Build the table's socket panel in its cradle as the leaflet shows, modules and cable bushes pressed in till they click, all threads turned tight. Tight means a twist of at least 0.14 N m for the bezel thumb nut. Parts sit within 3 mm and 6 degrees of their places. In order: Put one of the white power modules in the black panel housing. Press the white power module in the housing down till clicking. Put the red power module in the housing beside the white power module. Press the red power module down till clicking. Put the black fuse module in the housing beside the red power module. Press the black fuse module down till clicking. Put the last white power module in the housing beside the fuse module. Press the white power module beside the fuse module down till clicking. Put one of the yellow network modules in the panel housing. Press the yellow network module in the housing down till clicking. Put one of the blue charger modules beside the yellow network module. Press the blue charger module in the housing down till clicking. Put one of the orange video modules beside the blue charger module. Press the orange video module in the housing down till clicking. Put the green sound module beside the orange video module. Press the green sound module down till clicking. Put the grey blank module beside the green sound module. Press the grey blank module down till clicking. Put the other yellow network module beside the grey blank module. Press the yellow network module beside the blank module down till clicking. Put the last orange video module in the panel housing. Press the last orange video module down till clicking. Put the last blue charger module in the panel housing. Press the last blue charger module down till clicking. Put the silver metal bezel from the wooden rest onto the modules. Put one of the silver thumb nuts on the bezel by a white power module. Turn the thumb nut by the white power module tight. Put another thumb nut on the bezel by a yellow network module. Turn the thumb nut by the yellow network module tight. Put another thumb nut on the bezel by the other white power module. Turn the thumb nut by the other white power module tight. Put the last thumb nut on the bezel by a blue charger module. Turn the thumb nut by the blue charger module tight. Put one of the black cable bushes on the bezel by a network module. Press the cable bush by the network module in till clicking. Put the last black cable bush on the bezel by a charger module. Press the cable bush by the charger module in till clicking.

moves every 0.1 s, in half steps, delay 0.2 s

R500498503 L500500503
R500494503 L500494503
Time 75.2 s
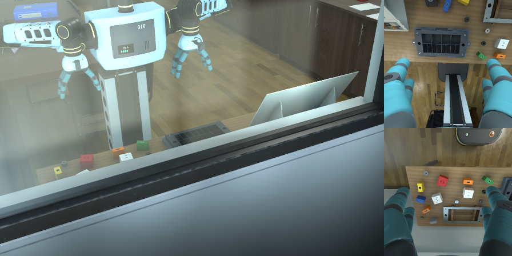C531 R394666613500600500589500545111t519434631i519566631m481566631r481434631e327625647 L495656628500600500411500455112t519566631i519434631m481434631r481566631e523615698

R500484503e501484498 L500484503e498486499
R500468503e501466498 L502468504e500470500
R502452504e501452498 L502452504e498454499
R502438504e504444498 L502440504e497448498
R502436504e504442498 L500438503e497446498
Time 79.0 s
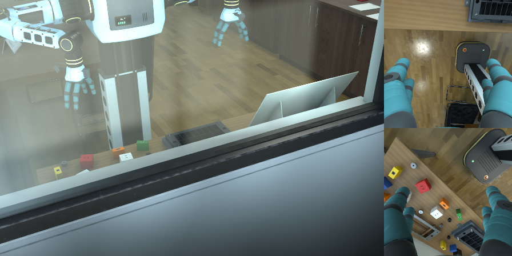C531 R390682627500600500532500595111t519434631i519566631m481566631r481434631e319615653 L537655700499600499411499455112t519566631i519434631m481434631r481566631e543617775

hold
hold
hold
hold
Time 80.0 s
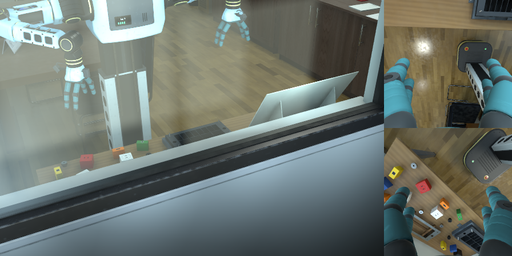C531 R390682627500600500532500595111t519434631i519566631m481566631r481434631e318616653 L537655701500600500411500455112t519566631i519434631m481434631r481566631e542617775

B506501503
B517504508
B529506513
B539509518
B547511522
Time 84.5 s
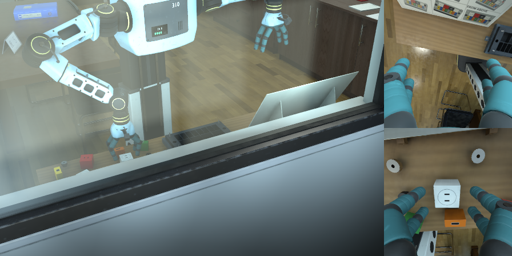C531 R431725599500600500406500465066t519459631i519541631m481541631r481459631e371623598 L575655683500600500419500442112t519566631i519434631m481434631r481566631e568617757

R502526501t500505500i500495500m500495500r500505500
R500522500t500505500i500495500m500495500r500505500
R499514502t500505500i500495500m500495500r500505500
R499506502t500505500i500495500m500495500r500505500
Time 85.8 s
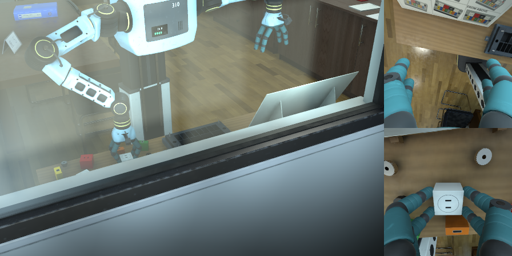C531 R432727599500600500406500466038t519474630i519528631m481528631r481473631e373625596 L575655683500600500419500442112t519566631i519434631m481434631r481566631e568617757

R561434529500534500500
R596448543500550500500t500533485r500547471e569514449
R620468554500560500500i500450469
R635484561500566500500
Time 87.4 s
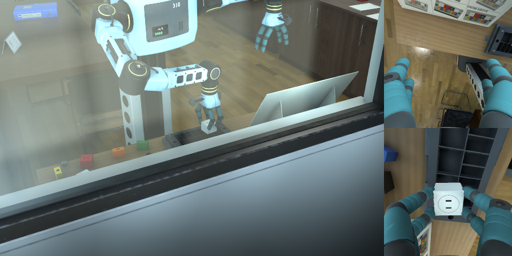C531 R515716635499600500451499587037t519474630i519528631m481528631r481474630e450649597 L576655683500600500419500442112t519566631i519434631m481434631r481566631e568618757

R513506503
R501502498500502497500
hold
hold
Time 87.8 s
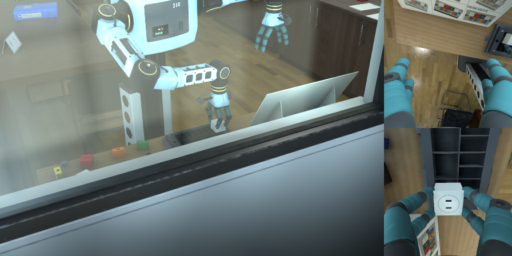C531 R520717637499600500457500590037t519474630i519528631m481528631r481474630e454650600 L576655683500600500419500442112t519566631i519434631m481434631r481566631e568617757

hold
hold
hold
R497500498
hold
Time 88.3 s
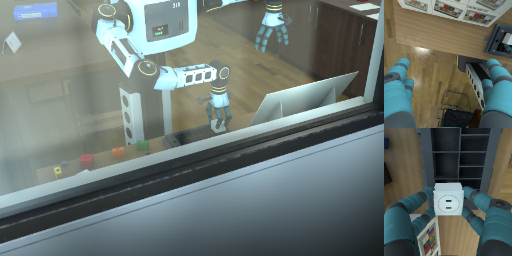C531 R520717637500600500457500590037t519474630i519528631m481528631r481474630e454650600 L576655683500600500419500442112t519566631i519434631m481434631r481566631e568618757

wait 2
R500498497
R499498494503500500500
R499502494
R500506497
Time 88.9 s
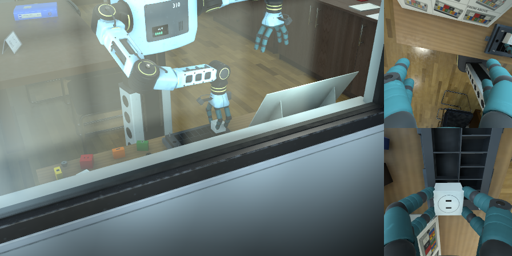C531 R520717637500600500457500590037t519474630i519528631m481528631r481474630e454650600 L576655683500600500419500442112t519566631i519434631m481434631r481566631e568618757

R498514499
R497520500
R496526502
R496526502
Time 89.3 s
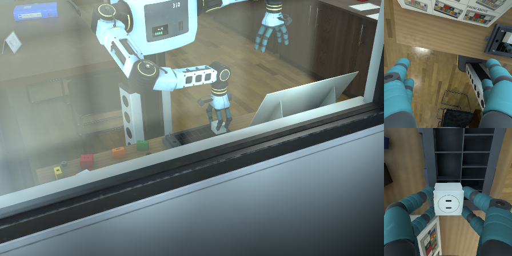C531 R520719636500600501457499590037t519474630i519528631m481528631r481474630e453651600 L576655683500600500419500442112t519566631i519434631m481434631r481566631e568618757

R497526500
R497524500
R497518500
hold
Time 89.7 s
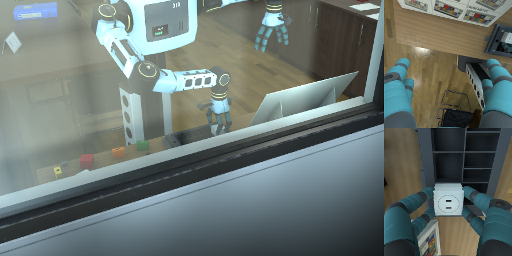C531 R520724636500600501457499590037t519474630i519528631m481528631r481474630e453652602 L576655683500600500419500442112t519566631i519434631m481434631r481566631e568617757

hold
hold
Rt500525491i500459480m500460481r500538482
Rt500509498i500485496m500485496r500514496
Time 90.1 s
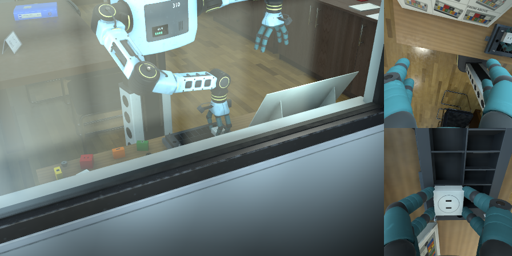C531 R520725636500600501457499590039t519473630i519529631m481528631r481473630e453653602 L576655683500600500419500442112t519566631i519434631m481434631r481566631e568617757

Rt500499500i500501500m500501500r500499500
Rt500497500i500503500m500503500r500497500
Rt500495500i500505500m500505500r500495500
Rt500491500i500507500m500507500r500491500
Rt500492501m500507500
Rt500495501i500503500m500504500r500495500
Rt500499501m500501500
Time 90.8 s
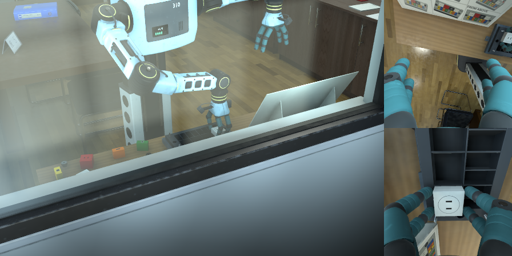C531 R520726636500600501457499590052t519466630i519535631m481534631r481467631e453653602 L576655683500600500419500442112t519566631i519434631m481434631r481566631e568618757

hold
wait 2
R498474499
R498452499
R503454490498500499500
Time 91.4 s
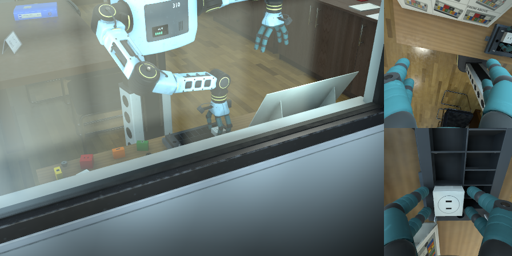C531 R520725636500600501457499590056t519464631i519536631m481537631r481464631e453652602 L576655683500600500419500442112t519566631i519434631m481434631r481566631e568618757

R507474478497500500500
R516490462r500500501
R521496453
R515508464
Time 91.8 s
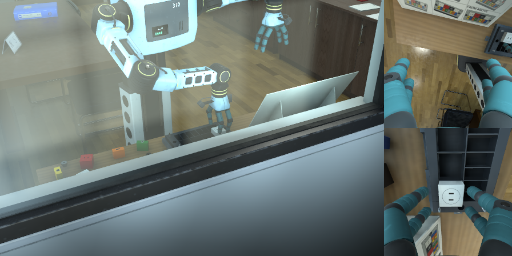C531 R522719633500600500457500590056t519464631i519536631m481537631r481463631e454650600 L576655683500600500419500442112t519566631i519434631m481434631r481566631e568618757

R506520482
R499524494
R497522500
R497520500
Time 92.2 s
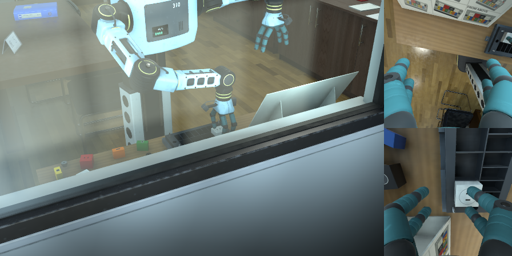C531 R524721628500600500457500590056t519464631i519536631m481537631r481463631e454650600 L576655683500600500419500442112t519566631i519434631m481434631r481566631e568618757

R497524500
R498530499
R498532499
R497524500m500500501
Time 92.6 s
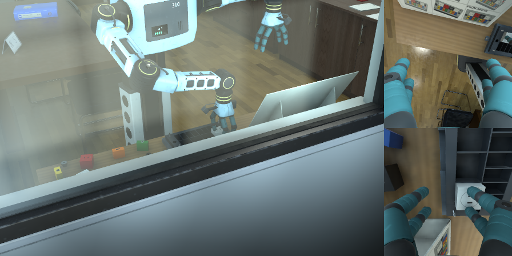C531 R524724628499600501457498590056t519464631i519536630m481537630r481463631e455650601 L575655684500600500419500442112t519566631i519434631m481434631r481566631e568617757

hold
Ri500500502
R497518500494500498500i500501502
Rm500501502
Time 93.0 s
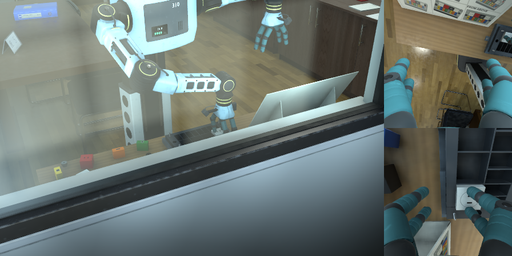C531 R524724628499600502457497590055t519464631i519535630m481536630r481463631e455651602 L575655683500600500419500442112t519566631i519434631m481434631r481566631e568617757

R497516500t500495500i500507502m500506502r500495500
R497502500i500508502m500508502
R493486500i500509502m500509502
R475476496495502496500i500509501m500509501
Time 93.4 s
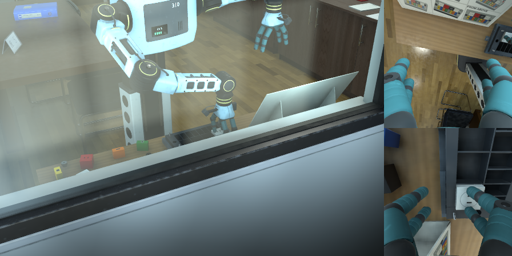C531 R524724628499600502457498590062t519460631i519538632m481538632r481460631e455651602 L576655683500600500419500442112t519566631i519434631m481434631r481566631e568617757

R452472491497504498500i500505500m500505500
R415480483498506499500i500499499m500499499
R384490474498508499500
R359498467500510500500
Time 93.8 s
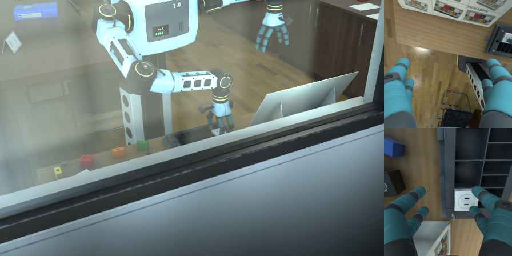C531 R517720627500600500458500591069t519459631i519544632m481544632r481459631e448650596 L576655683500600500419500442112t519566631i519434631m481434631r481566631e568618757

R348500465500512503500e369482450
R343502465500514503500e361476461
R343502465500514503500e355470472
R340504466500514503500e349466487
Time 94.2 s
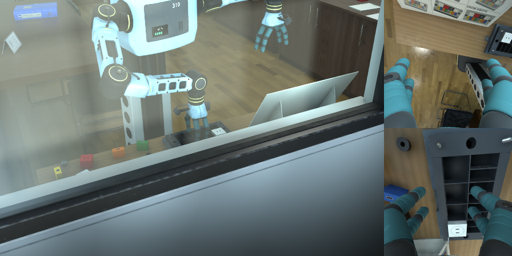C531 R492720620501600499465501594067t519459631i519542632m481542632r481459631e425647587 L576655683500600500419500442112t519566631i519434631m481434631r481566631e568617757

R340504466500512503500e345458502
R340504466500512503500e345448518
R341504464500512503500
R341502464502514501500
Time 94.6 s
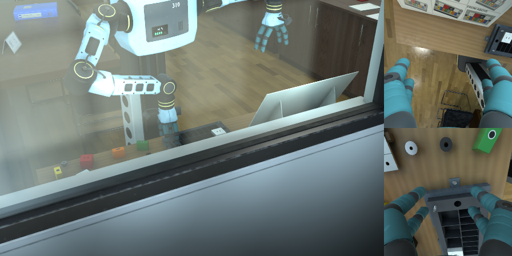C531 R464721614501600499472501596067t519459631i519542632m481542632r481459631e397640587 L576655683500600500419500442112t519566631i519434631m481434631r481566631e568618757

R341502464502514501500
R343502465500512503500
R344504466499512502500
R344502466499512502500
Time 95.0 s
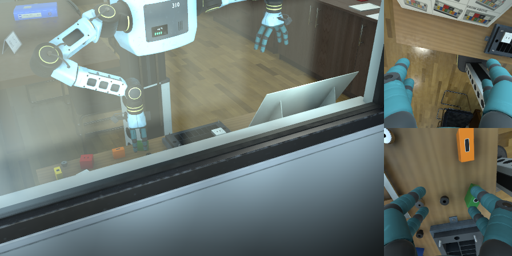C531 R433721607501600500481500598067t519459631i519542632m481542632r481459631e371627598 L575655683500600500419500442112t519566631i519434631m481434631r481566631e568617757

R347502466499512502500
R353504468499512502500e450428582
R365508469499512502500
R395514475500510500500
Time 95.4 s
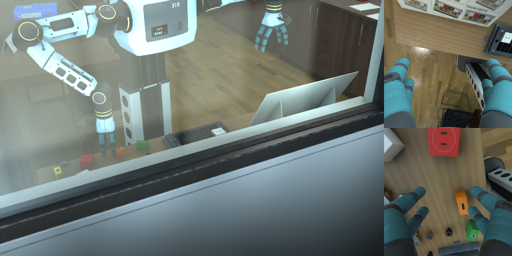C531 R409722602500600500487500599067t519459631i519542632m481542632r481459631e358611614 L575655683500600500419500442112t519566631i519434631m481434631r481566631e569617757

R427518484
R460514492
R482508497
R496502499
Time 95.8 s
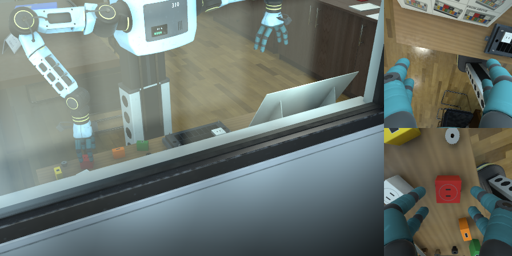C531 R394725599501600500492500600067t519459631i519542632m481542632r481459631e356607619 L575655683500600500419500442112t519566631i519434631m481434631r481566631e568617757

hold
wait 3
R503500502
hold
hold
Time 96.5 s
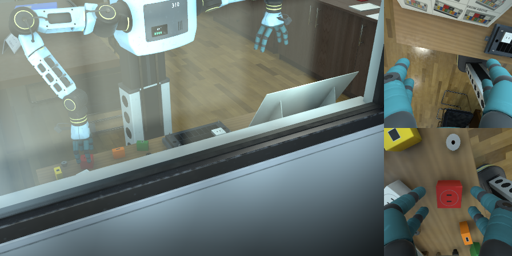C531 R394725598500600500492500600067t519459631i519542632m481542632r481459631e356607619 L575655683500600500419500442112t519566631i519434631m481434631r481566631e568617757

hold
hold
R500512503t500505500i500496500m500496500r500504500
R499522504
R500528503r500504500
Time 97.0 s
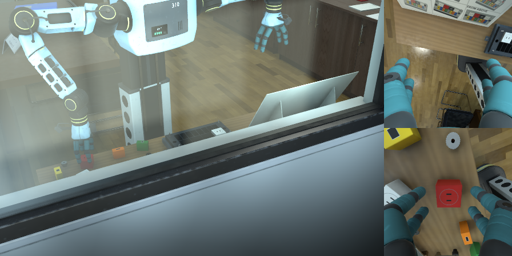C531 R394725598500600500492500600066t519459631i519542632m481542632r481459631e356607618 L575655683500600500419500442112t519566631i519434631m481434631r481566631e568617757

R499524502t500505500i500496500m500496500r500505500
Rt500505500i500496500m500495500r500505500
R499506502t500505500i500496500r500505500
Rt500505500i500495500m500495500r500505500
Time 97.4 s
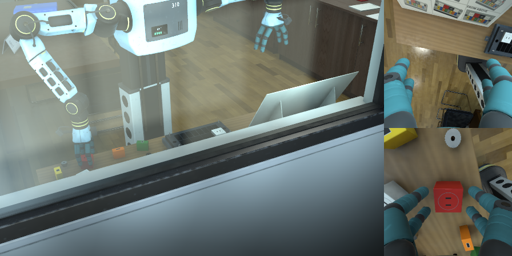C531 R394730599500600500492500600056t519465631i519537632m481537632r481464631e357610615 L575655683500600500419500442112t519566631i519434631m481434631r481566631e568617757

Rt500505500i500495500m500495500r500505500
Rt500505500i500495500m500495500r500505500
Rt500505500i500495500m500495500r500506500
Rt500503500i500494500m500494500r500506500
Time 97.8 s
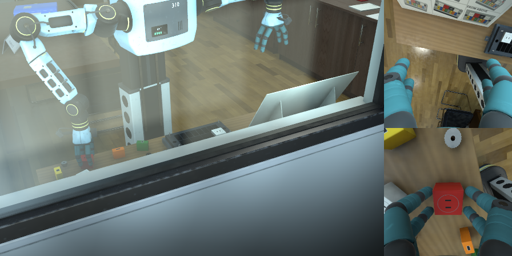C531 R394730599500600500492500600045t519471631i519532632m481532632r481469632e357610615 L575655683500600500419500442112t519566631i519434631m481434631r481566631e568617757

R502496501t500501499i500499499m500498499r500502499
R503476502t500514496i500478494m500478494r500521494
R510454500t500527489i500460482m500460482r500539481
R537440501500498500500t500536482i500449469m500449469r500550468
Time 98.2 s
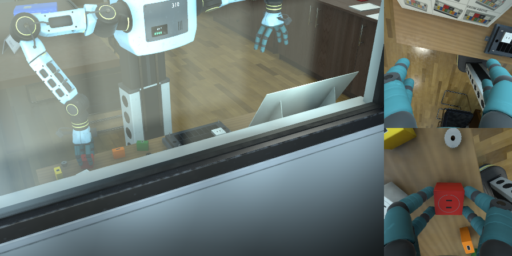C531 R394729599500600500492500600040t519473631i519530631m481529631r481473631e357610616 L575655683500600500419500442112t519566631i519434631m481434631r481566631e568617757

R572440502500494500500r500549469
R608456504500490500500t500533483
R632474505500488500500t500533484
R647488509500488500500
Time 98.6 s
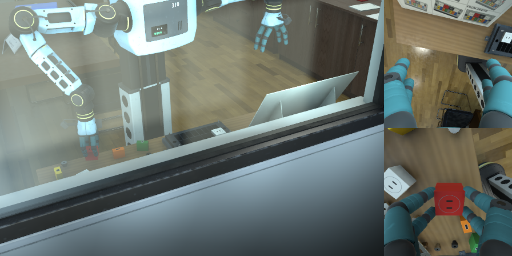C531 R405719599500600500489500599037t519476630i519529631m481529631r481475631e356608617 L575655683500600500419500442112t519566631i519434631m481434631r481566631e569617757

R652494515500486500500
R651496527500486500500
R649496536501486498500
R646494546500488497500e619578420
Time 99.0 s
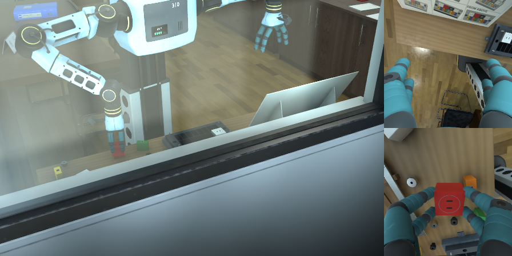C531 R435718602499600500480500598037t519476630i519529631m481529631r481475631e367622601 L575655683500600500419500442112t519566631i519434631m481434631r481566631e568617757

R644494555500488497500
R642494558498486499500
R639494561500486500500
R641492563501486498500
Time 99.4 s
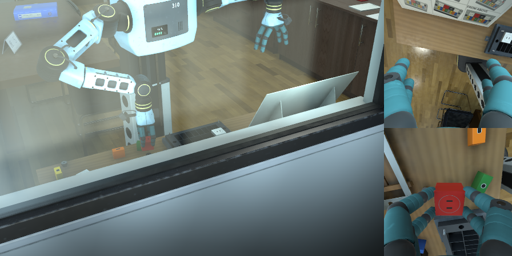C531 R457717609500600500473500596037t519476630i519529631m481529631r481475631e389636588 L575655683500600500419500442112t519566631i519434631m481434631r481566631e568618757

R641492563500486497500
R641492563500486497500e656538506
R638492563500486497500e654528519
R632494561501488498500e643520531
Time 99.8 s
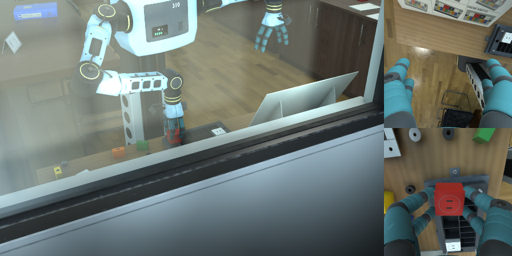C531 R486716621499600500464500593037t519476630i519529631m481529631r481475631e417646585 L576655683500600500419500442112t519566631i519434631m481434631r481566631e568618757

R620498554500490497500
R594504542500492497500
R564508529500494497500
R532508514
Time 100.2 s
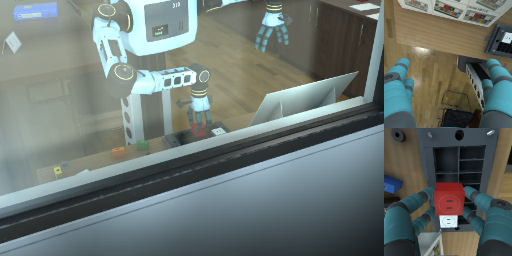C531 R505716630499600500459500591037t519476630i519529631m481529631r481475631e440649592 L576655683500600500419500442112t519566631i519434631m481434631r481566631e568617757

R511504506
hold
hold
hold
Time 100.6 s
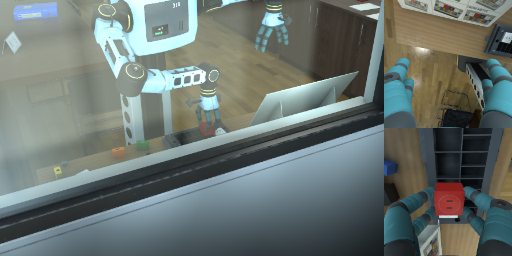C531 R509717632500600500457500591037t519476630i519529631m481529631r481475631e444649594 L576655683500600500419500442112t519566631i519434631m481434631r481566631e568617757

hold
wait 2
R496498499
hold
hold
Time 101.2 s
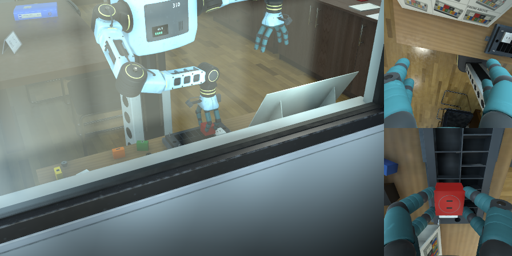C531 R509717631500600500457500591037t519476630i519529631m481529631r481475631e444649594 L576655683500600500419500442112t519566631i519434631m481434631r481566631e568617757

hold
R498506499503498500500
R500512497503496500500
R498518499503496500500
R497520500
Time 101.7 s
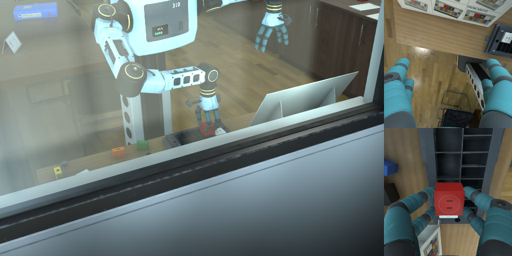C531 R509717631500600500457500590037t519476630i519529631m481529631r481475631e443650594 L576655683500600500419500442112t519566631i519434631m481434631r481566631e568617757

R497522500
R497524500
R497524500
R497522500
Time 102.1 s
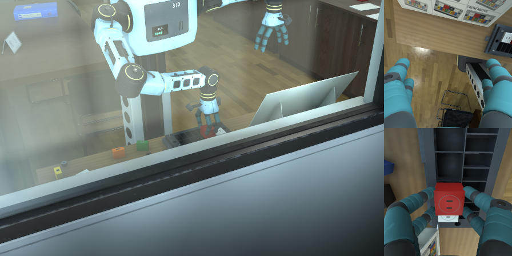C531 R509721631500600501456499590037t519476630i519529631m481529631r481475631e443651595 L576655683500600500419500442112t519566631i519434631m481434631r481566631e568617757

hold
hold
hold
hold
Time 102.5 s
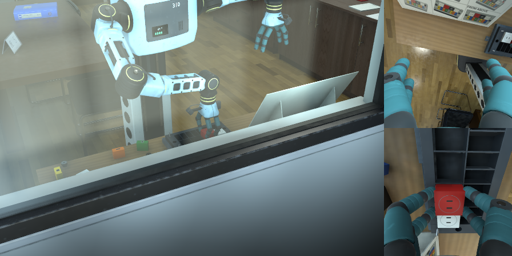C531 R509724631500600501456499590037t519476630i519529631m481529631r481475631e443652595 L576655683500600500419500442112t519566631i519434631m481434631r481566631e568617757

hold
Rt500525490i500459480m500459479r500538480
Rt500509498i500484496m500484496r500514496
Rt500499500i500501500m500501500r500499500
Rt500497500i500503500m500503500r500497500
Rt500496500i500505500m500505500r500495500
Rt500490500i500508500m500508500r500490500
